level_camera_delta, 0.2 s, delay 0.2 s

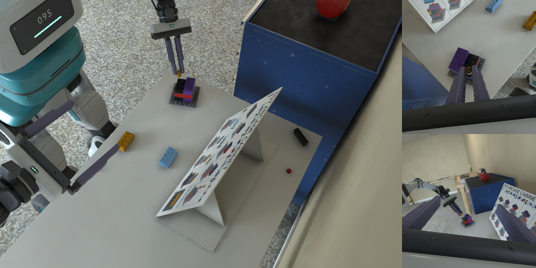R -216 697 498, 59 7 80, 73 37 -57, 128. L -43 969 945, 19 82 -54, -94 0 -34, 14. Base. Camera 1824, 3 82 57, 100 -4 0

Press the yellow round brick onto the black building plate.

R500500500 L501509500500500500486 B500500500
